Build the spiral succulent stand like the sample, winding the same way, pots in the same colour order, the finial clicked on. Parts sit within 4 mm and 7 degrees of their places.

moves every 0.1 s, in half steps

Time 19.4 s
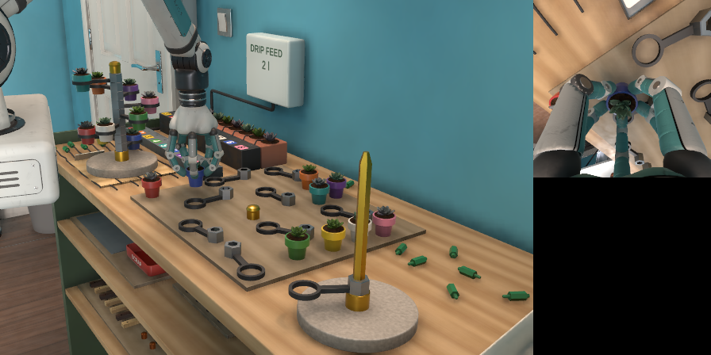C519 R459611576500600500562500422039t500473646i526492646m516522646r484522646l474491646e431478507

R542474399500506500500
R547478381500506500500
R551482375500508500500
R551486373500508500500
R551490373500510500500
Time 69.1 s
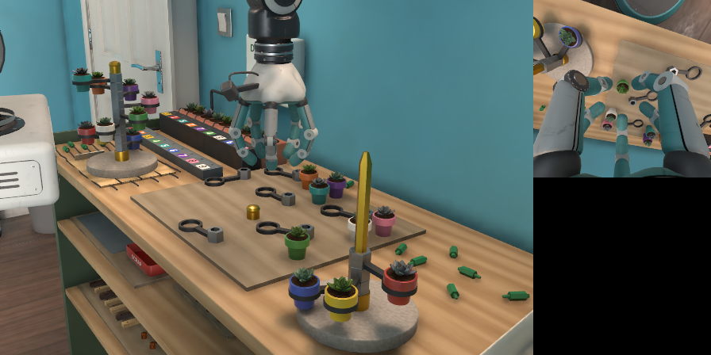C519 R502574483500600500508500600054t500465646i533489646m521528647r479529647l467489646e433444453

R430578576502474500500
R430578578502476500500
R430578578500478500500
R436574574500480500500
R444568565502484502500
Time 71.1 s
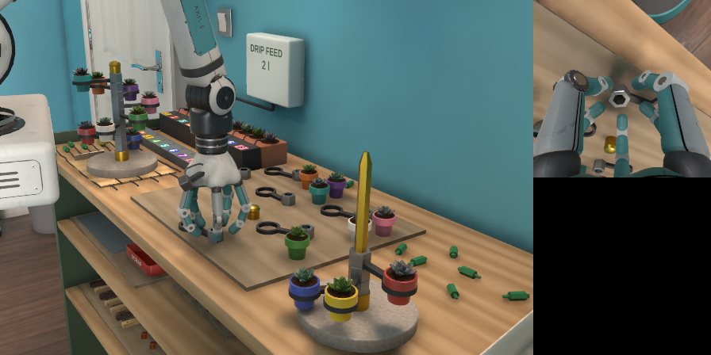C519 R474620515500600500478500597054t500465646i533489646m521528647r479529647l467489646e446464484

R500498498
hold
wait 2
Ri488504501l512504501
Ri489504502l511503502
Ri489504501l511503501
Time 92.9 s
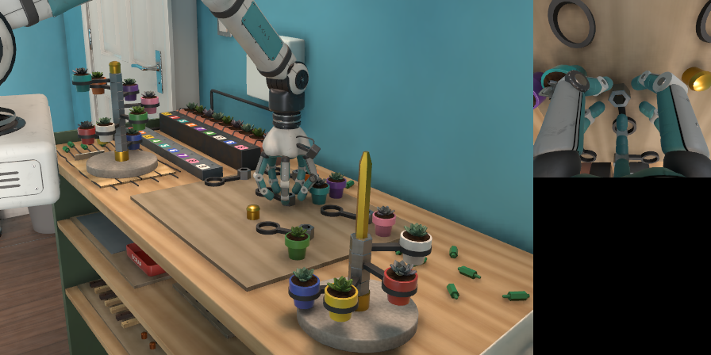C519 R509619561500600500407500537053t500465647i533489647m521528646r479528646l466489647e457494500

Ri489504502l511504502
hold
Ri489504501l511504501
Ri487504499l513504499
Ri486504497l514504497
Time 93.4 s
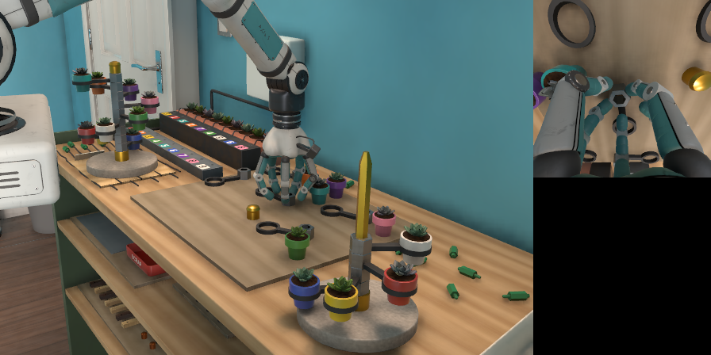C519 R509619561500600500407500537053t500465647i520494650m521528646r479528646l479494650e457494500

Ri485505496l515505496
Ri483504494l517504494
Ri482503493l518503493
Rl518501493
hold
Ri482501492
hold
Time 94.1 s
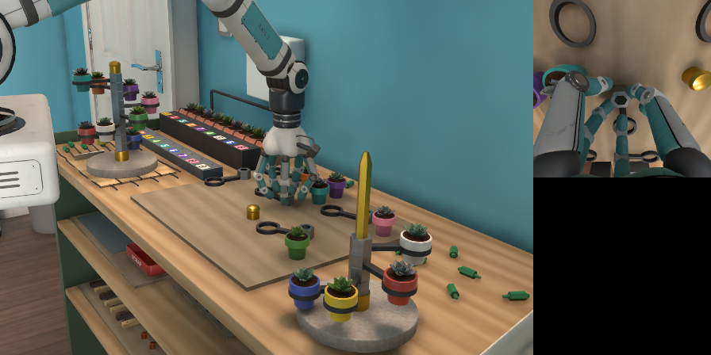C519 R509619561500600500407500537053t500466647i519497651m521528646r479528646l480496651e457493500

R498496496
R498476496
R500450492500502500500
R506422470500510500500
R511406443500518500500
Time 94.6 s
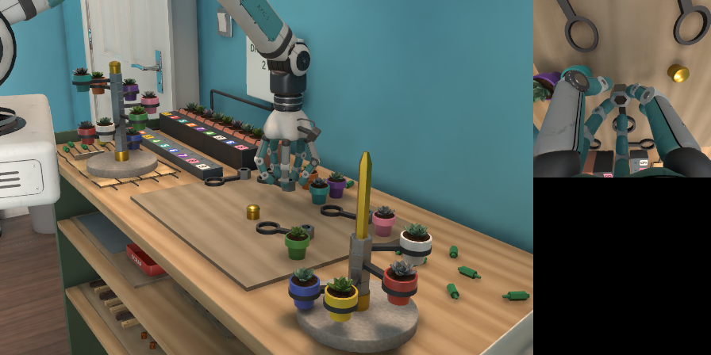C519 R510610559500600500408500540053t500466647i519497651m521528646r479528646l480496651e455486497

R517404417500524500500
R520412397500528500500
R524420386500532502500
R523426382498536502500
R525432378498538500500
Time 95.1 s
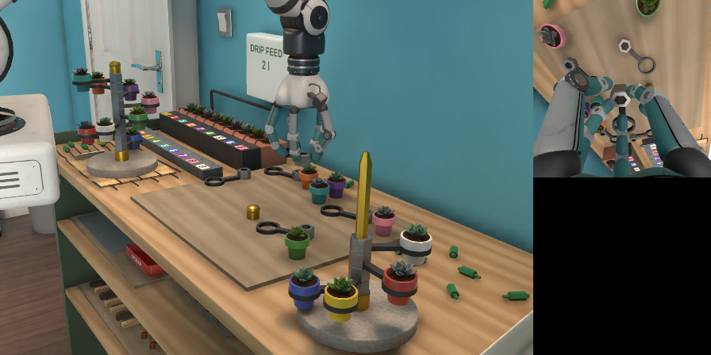C519 R516585529500600500425500567053t500466647i519497651m521528646r479528646l480496652e452464478

R525436376498540500500
R525438376500542500500
R525440376500542500500
R527440374498540500500
R527442374498538500500
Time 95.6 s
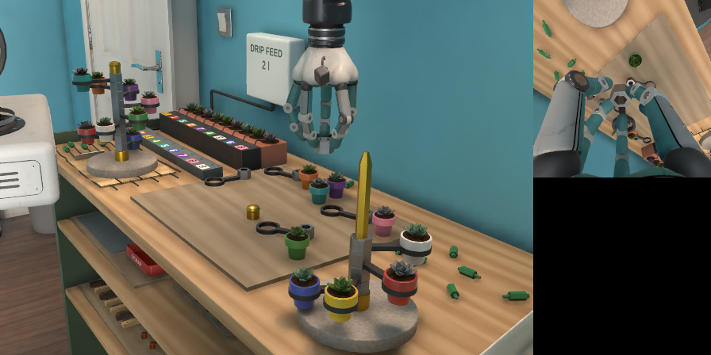C519 R524569495500600501456500590053t500466647i519497651m521528646r479528646l480495652e446451459

R527444374498538502500
R527444374498536502500
R527444374498532500500
R525446376498530500500
R522452391500524500500
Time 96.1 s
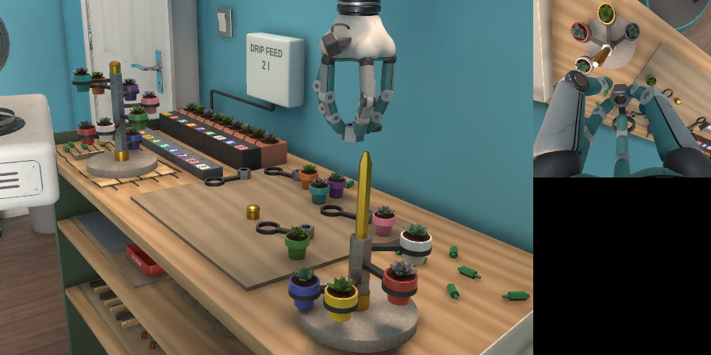C519 R530555464500600500484500599053t500465647i519497651m521528646r479528646l480495652e441446446

R517464411500516500500
R513482441498510500500
R506496468
R501502486
hold
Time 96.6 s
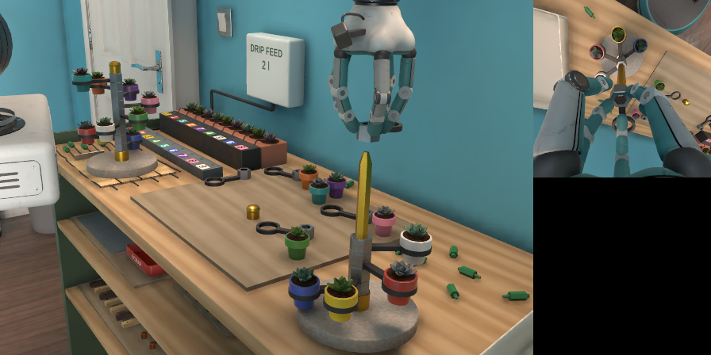C519 R533551450499600500492500600053t500465647i519497651m521528646r479528646l480495652e441446441

hold
R498496500500500498500
hold
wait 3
R498500498
hold
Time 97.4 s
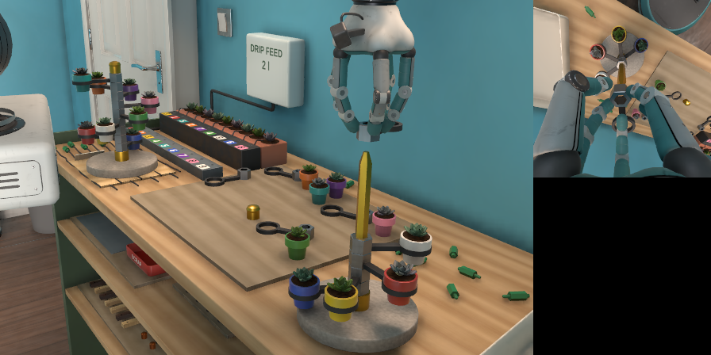C519 R533551450500600500492500600053t500465647i519497651m521528646r479528646l480495652e441446441

hold
hold
R496510498504496498500
R496524498506494498500
R496530496
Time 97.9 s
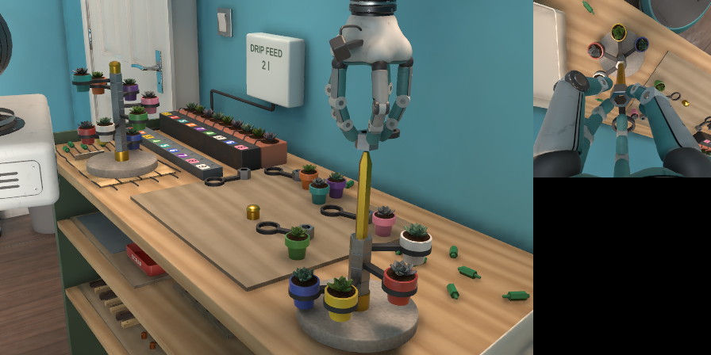C519 R533555450501600502490498599053t500465647i519497651m521528646r479528646l480495652e441446441

R498532496502498500500
R498536498
R498538498506500500500
R498538496514500501500
R498536492522500503500
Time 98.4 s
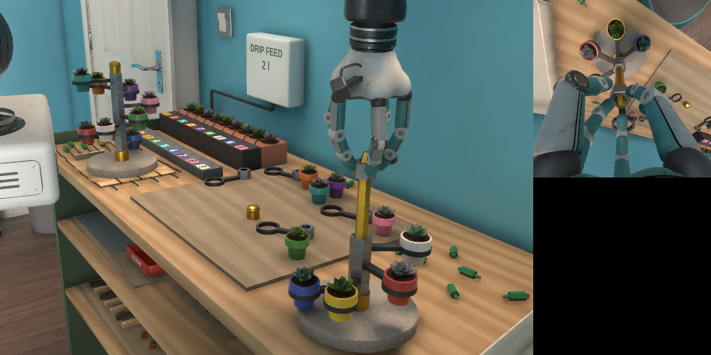C519 R533565450500600510489490599053t500465647i519497651m521528646r479528646l479495652e446448440

R500534492528500502500
R498532492528500502500
R498530492528500502500
R498530492528500502500
R500530492528500502500
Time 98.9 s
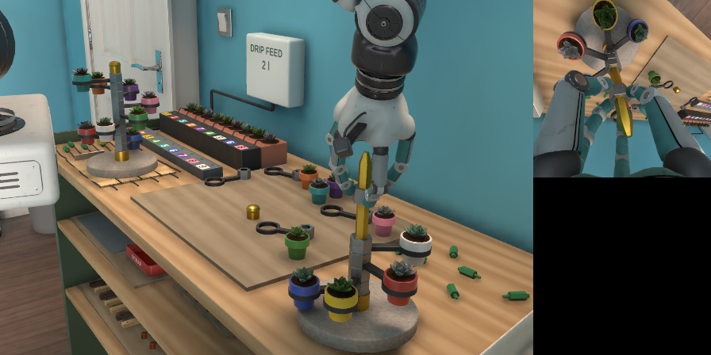C519 R533574449497593536490464593053t500465647i519497651m521528646r479528646l479495652e453453434

R500532494528500502500
R500536494528500502500
R500540494526500501500
R498538496516500501500
R498534498
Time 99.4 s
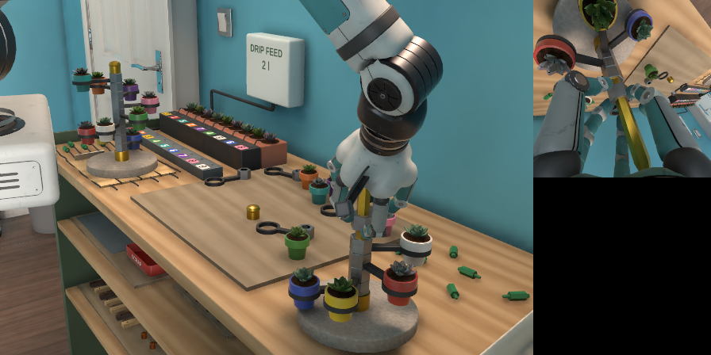C519 R533585449496584554491446584053t500465647i519497651m521528646r479528646l480495652e462461427

R498520498502500500500
hold
hold
hold
R498500500i491500496l509501496
Ri500501500l501500500
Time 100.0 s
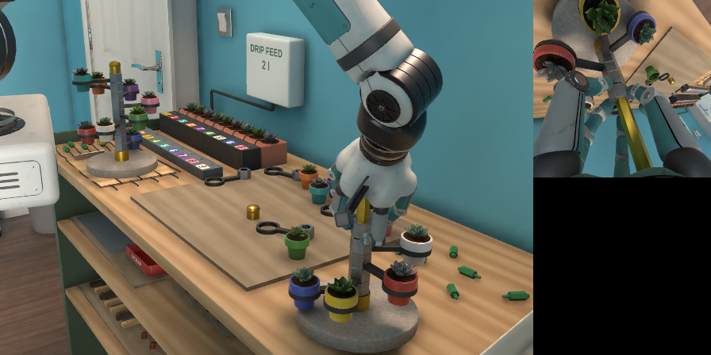C519 R533587448496584554491445583053t500465647i519497651m521528646r479528646l479495652e464463427

R498500500t500499500i501500500l499500500
Rm501501500r499501500
Rt500498500i500499499m501502500r499502500l500500499
Rt500498500i501499499m501502500r499502500l499500499
Rt500495500i504498499m503504500r497504500l496498499
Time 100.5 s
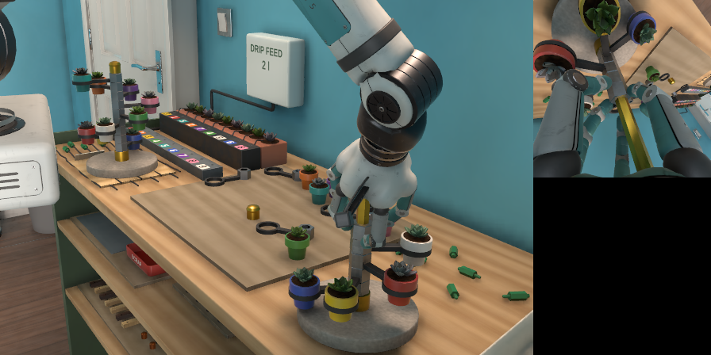C519 R533587449496584554491445583058t500463647i521496650m522529646r478530647l477495651e464463427

R498486500t500497500i502499499m502502500r498502500l498499499
R498462500t500495500i503498499m503504500r497504500l497498498
R496428498t500493500i506496498m504506500r496506500l495497497
R496396498t500491500i511494498m506509500r494508500l490495497
R498378500500500502500t500493500i513494498r495507500l488495498
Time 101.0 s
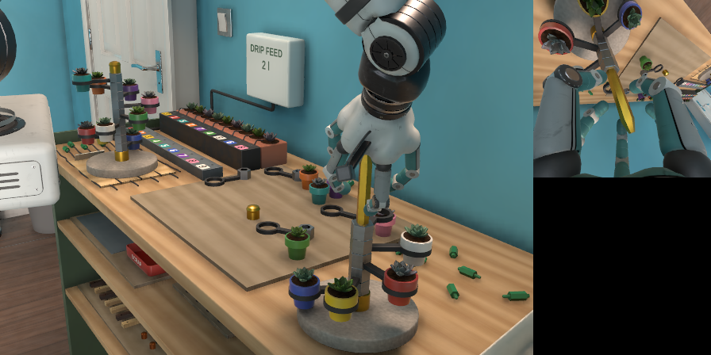C519 R533569448496584554491445583078t500453647i530491648m528538647r472538647l470491647e457456428

R498370504500504506500t500497500i513495499r497504500l488495499
R497374516498510508500t500500499i511496499m500501500r500501500l490496499
R496386532499514512500t500502500m499499500r501499500
R493408554501516514500t500502500m498498500r501498500
R490436573501516514500t500503500i501499500m498498500r502498500
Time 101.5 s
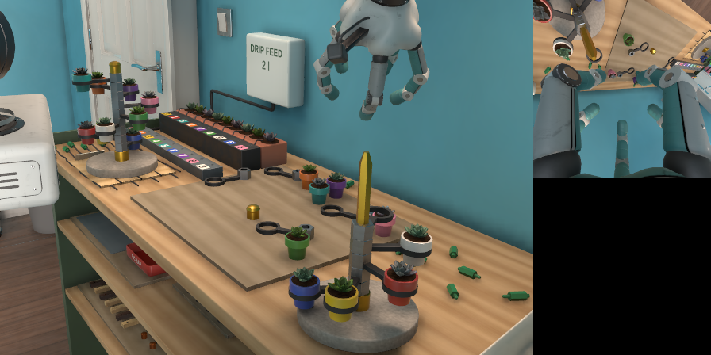C519 R532541456494584554504446584081t500452647i542487647m528539647r471540647l458486646e443447433

R489468593499518514500t500503500m498497500r502498500
R488500609499522518500r502497500
R485524619499526520500m499498500
R485540621499528520500
R485546619499530522500
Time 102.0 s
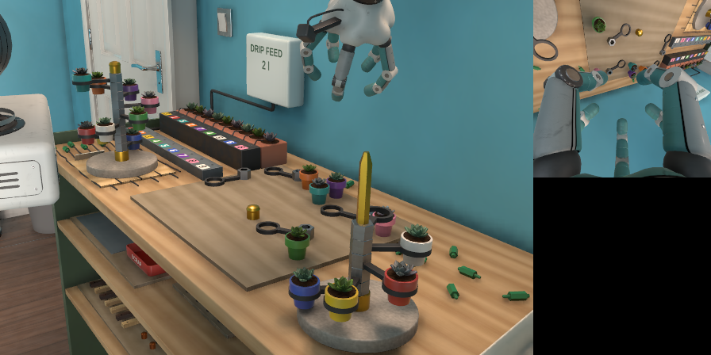C519 R529543489491584554535452580074t500455647i542486647m526536647r474536647l458486646e443447442

R487550617497532524500
R487550617497532524500
R487550617497532524500
R487552615497532524500
R487552615497532524500
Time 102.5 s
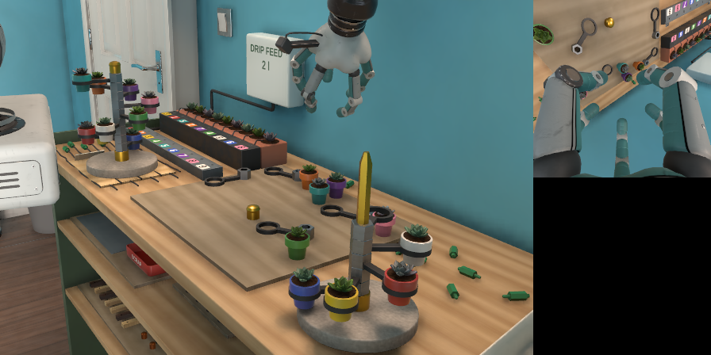C519 R526556519488584554564465568074t500455647i542486647m526536647r474536647l458486646e450453455

R487552615495532524500
R487552617495534524500
R487552617497534524500
R486552615497532524500
R488554613495530522500
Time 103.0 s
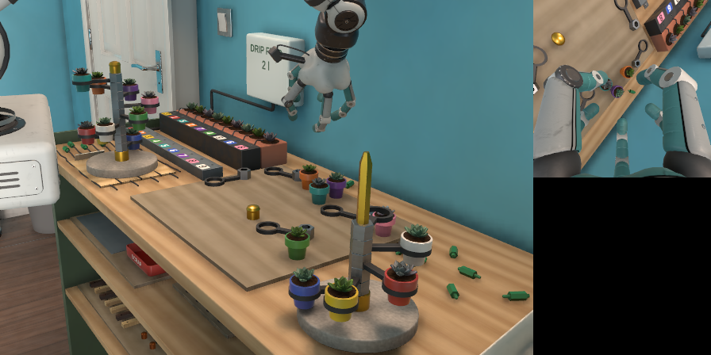C519 R522573555484583554589489544074t500455647i542486647m526536647r474536647l458486646e458465472

R488558613495530522500
R488560613497528520500
R488562611497526520500
R490564609497524518500
R490568607497524516500
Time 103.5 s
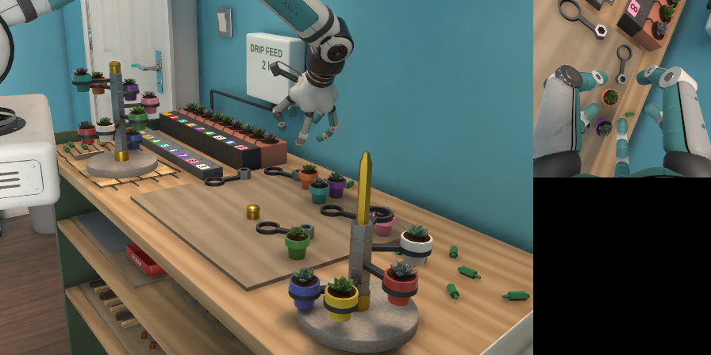C519 R519590587481583553598509520074t500455647i542486647m526536647r474536647l458486646e463488490

R490566599497520514500
R491560587499516512500
R494550566500512508500
R498538538500508504500
R499524516
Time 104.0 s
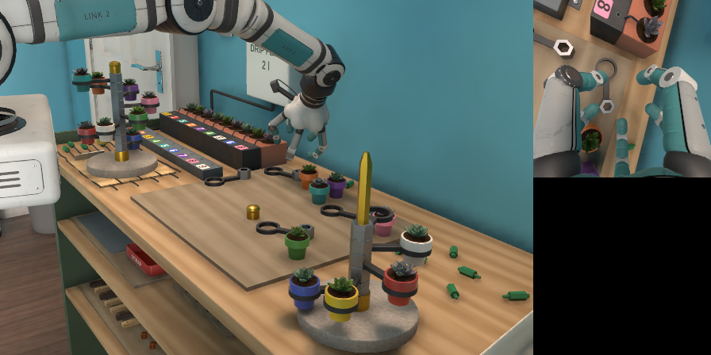C519 R517605605480582553598518508074t500455647i542486647m526536647r474536647l458486646e463516502

R500510502
R500500498
hold
hold
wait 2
R500496494
